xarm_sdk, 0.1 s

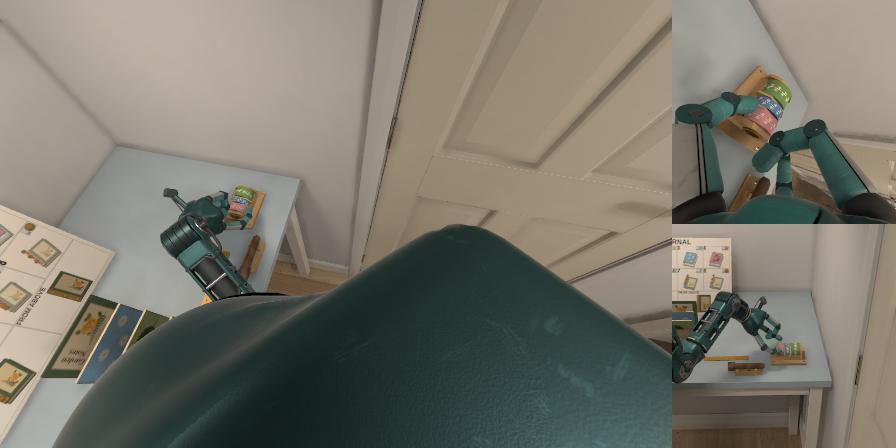R 548 -155 76, 31 -78 -55, -66 -59 46, 55, tips 0 -41 146, -19 -11 99, -39 22 152. Base. Camera 74 -46 728, 32 -33 -89, -72 -69 0
arm.set_servo_cartesian([548.1, -155.0, 76.2, 139.8, -44.1, -17.5])
arm.set_gripper_position(316)
arm.move_thumb(0.0, -41.4, 145.8)
arm.move_index(-18.5, -10.7, 99.0)
arm.move_middle(-38.7, 22.3, 152.5)
base.move(0.0, 0.0, 0.0)

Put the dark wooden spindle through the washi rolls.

arm.set_servo_cartesian([538.9, -145.3, 107.6, 143.2, -42.6, -20.4])
arm.set_gripper_position(318)
arm.move_thumb(0.0, -41.5, 145.8)
arm.move_index(-18.4, -10.7, 99.2)
arm.move_middle(-38.5, 22.4, 152.5)
